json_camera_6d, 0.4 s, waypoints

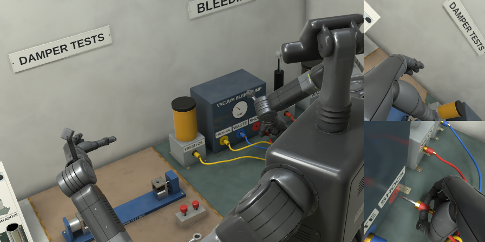R 325 56 1858, -22 69 69, 84 -23 50, 2, tips 17 35 106, 18 59 108, 6 45 63, -10 42 57, -22 42 51. L -236 49 1314, 50 -36 79, 85 1 -53, 96, tips 15 12 123, 21 -106 124, 4 -106 125, -13 -107 122, -28 -104 102. Base. Camera 1124, -8 -83 -54
{"right": {"position": [0.325, 0.056, 1.858], "rotation": [-0.502, -0.688, 0.524, 0.837, -0.233, 0.496], "gripper": 0.002, "thumb": [0.017, 0.035, 0.106], "index": [0.018, 0.059, 0.108], "middle": [0.006, 0.045, 0.063], "ring": [-0.010, 0.042, 0.057], "little": [-0.022, 0.042, 0.051]}, "left": {"position": [-0.236, 0.049, 1.314], "rotation": [-0.180, -0.934, -0.308, 0.848, 0.012, -0.530], "gripper": 0.096, "thumb": [0.015, 0.012, 0.123], "index": [0.021, -0.106, 0.124], "middle": [0.004, -0.106, 0.125], "ring": [-0.013, -0.107, 0.122], "little": [-0.028, -0.104, 0.102]}, "base": [0.000, 0.000, 0.000]}

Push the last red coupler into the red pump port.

{"right": {"position": [0.319, 0.052, 1.867], "rotation": [-0.508, -0.688, 0.519, 0.833, -0.237, 0.501], "gripper": 0.000, "thumb": [0.020, 0.055, 0.093], "index": [0.023, 0.038, 0.093], "middle": [0.006, 0.045, 0.063], "ring": [-0.010, 0.043, 0.057], "little": [-0.021, 0.042, 0.051]}, "left": {"position": [-0.236, 0.049, 1.314], "rotation": [-0.180, -0.934, -0.309, 0.848, 0.012, -0.530], "gripper": 0.096, "thumb": [0.015, 0.012, 0.123], "index": [0.021, -0.106, 0.124], "middle": [0.004, -0.106, 0.125], "ring": [-0.013, -0.107, 0.122], "little": [-0.028, -0.104, 0.102]}, "base": [0.000, 0.000, 0.000]}
